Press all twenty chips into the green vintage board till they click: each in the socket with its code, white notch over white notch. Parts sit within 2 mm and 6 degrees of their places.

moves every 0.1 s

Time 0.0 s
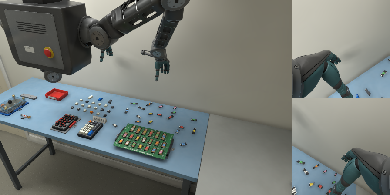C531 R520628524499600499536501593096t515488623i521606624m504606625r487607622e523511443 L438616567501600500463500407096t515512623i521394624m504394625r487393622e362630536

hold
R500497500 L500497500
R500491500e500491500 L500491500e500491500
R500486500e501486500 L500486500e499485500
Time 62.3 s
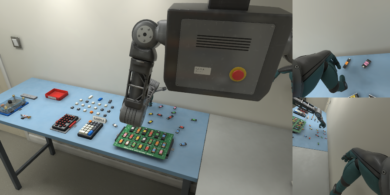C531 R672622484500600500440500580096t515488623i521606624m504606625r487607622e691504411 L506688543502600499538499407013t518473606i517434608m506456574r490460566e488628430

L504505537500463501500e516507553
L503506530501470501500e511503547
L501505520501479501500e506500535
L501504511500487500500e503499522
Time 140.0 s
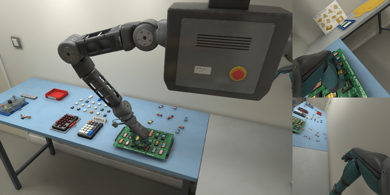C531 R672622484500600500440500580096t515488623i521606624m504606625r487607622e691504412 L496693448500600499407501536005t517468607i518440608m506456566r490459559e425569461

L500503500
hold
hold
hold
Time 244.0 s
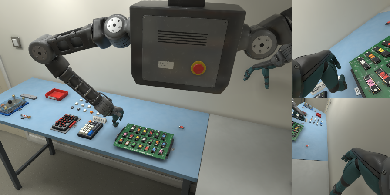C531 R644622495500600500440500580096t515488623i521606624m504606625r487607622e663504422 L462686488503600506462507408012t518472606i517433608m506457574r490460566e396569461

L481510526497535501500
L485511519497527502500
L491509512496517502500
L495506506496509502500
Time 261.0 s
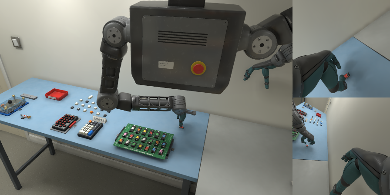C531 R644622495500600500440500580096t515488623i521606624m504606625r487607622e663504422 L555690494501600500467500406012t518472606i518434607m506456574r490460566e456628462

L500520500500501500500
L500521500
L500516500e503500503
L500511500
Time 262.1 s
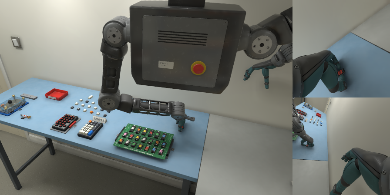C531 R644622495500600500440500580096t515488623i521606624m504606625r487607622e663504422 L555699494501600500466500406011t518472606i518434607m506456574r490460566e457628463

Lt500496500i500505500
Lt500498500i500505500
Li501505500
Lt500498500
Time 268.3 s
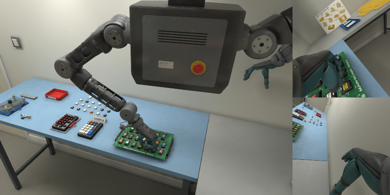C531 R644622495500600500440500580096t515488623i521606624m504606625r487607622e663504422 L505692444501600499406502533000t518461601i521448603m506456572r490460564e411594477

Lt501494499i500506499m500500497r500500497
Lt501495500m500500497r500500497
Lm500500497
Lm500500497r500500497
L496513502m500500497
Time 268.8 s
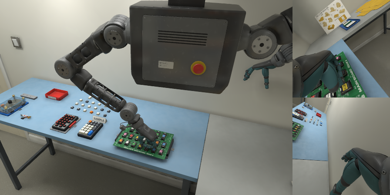C531 R644622495500600500440500580096t515488623i521606624m504606625r487607622e663504422 L505693444501600499406501533000t517461601i520449603m507456567r490460560e411594477

L496514502m500500497r500499497
L495515502m500500497
Lr500499498
Lm500499498r500499498
hold
Lr500499499
L495516502
L495517502r500499500
hold
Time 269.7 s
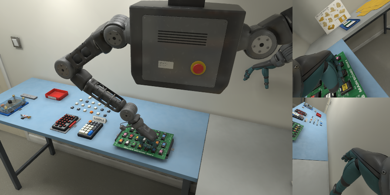C531 R644622495500600500440500580096t515488623i521606624m504606625r487607622e663504422 L505693444501600499406501533000t517461600i520449602m507455563r490457556e411594477

L495517502
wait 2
L495518502
L495520502
hold
Li500505502
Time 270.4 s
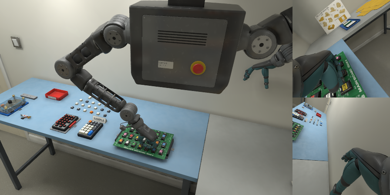C531 R644622495500600500440500580096t515488623i521606624m504606625r487607622e663504422 L505693444501600499406501533000t517461600i520449602m507455563r490457556e411595477

hold
hold
L496506501t501495502i500504502
L496493503501500501500t500502507i499496507m500500502r500501502
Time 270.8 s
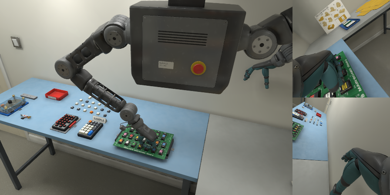C531 R645622495500600500440500580096t515488623i521606624m504606625r487607622e663504422 L505693444501600499406501533000t517461603i520449604m507455563r490457556e411594477

L500473511501496501500t499516511i497482510m500500504r500501505
L507453523500492500500t497527511i496470510m500502508r500503507e487476505
L515441540500486500500t496524507i496472507m500501509r500502508e486471508
L520442555500480500500t497516503e489474509
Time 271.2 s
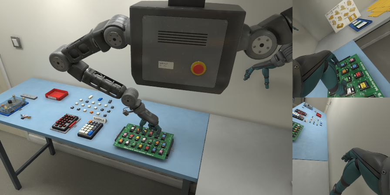C531 R644622495500600500440500580096t515488623i521606624m504606625r487607622e663504422 L508673457500600499402500518033t514486615i515419616m507457572r490460564e406586479

L522462561500478500500t499507500e498489510
L523487561500478500500i500499500e507505511
L523499561501477500500e512514511
L522501560501478500500t501500500
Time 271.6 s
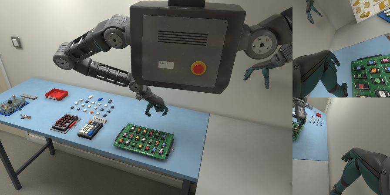C531 R645622495500600500440500580096t515488623i521606624m504606625r487607622e663504422 L517667483500600499401500485039t514491615i515416616m507456574r490460566e408585484

L518501552501481499500
L515500541500485499500
L509501525500490500500
L505501514501495500500
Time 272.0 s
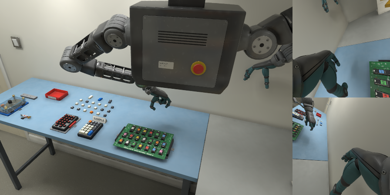C531 R645622495500600500440500580096t515488623i521606624m504606625r487607622e663504422 L523667498500600499406500466039t515490615i515416616m507456574r490460566e412590487

L502501506501498500500
hold
hold
hold
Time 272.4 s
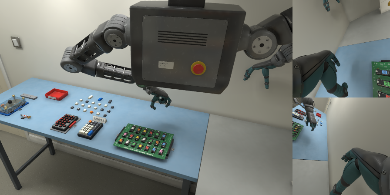C531 R644622495500600500440500580096t515488623i521606624m504606625r487607622e663504422 L523667499501600499406500465039t515490615i515416616m507456574r490460566e413591487

hold
hold
hold
hold
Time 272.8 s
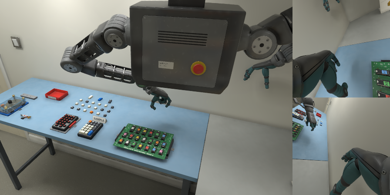C531 R644622495500600500440500580096t515488623i521606624m504606625r487607622e663504422 L523667499501600499406500465039t515490615i515416616m507456574r490460566e413591487

done
